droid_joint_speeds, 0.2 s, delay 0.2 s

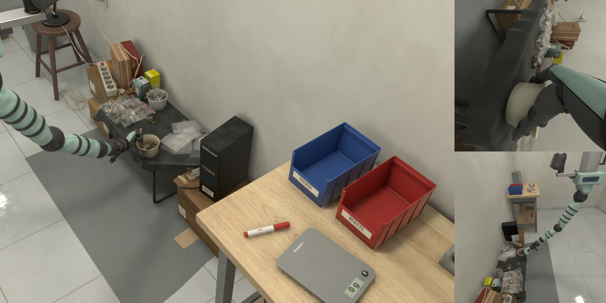R joints -9 19 37 -14 5 -75, 578 143 33, 76 -25 -60, 31 95 0, 96, tips 15 -12 123, 26 105 124, 5 106 125, -11 40 66, -27 38 59. Torso joints 9. Base. Camera -71 -1402 1649, 43 57 -70, 83 -55 6

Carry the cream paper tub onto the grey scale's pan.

[0.00, 0.00, 0.00, 0.00, 0.00, 0.00, 0.18, 0.000, 0.027, 0.002, -0.006, -0.035, 0.000, 0.000, -0.007, 0.002, 0.000, 0.000, 0.000, 0.000, 0.000, 0.000, 0.000, 0.000, 0.000, 0.00]
